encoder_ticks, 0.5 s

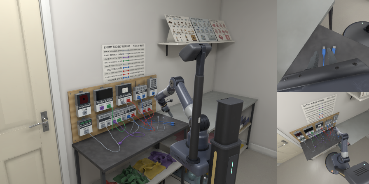R joints 4 56 65 -32 78 127, 558 -150 88, -27 -50 -82, -88 47 0, 31. Torso joints 442. Base. Camera -865 976 820, 85 -46 -27, -48 -88 0
2092,2680,2784,1683,2931,3488,31,442,0,0,2048

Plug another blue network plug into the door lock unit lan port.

2119,2770,2687,1723,2987,3573,31,442,0,0,2048
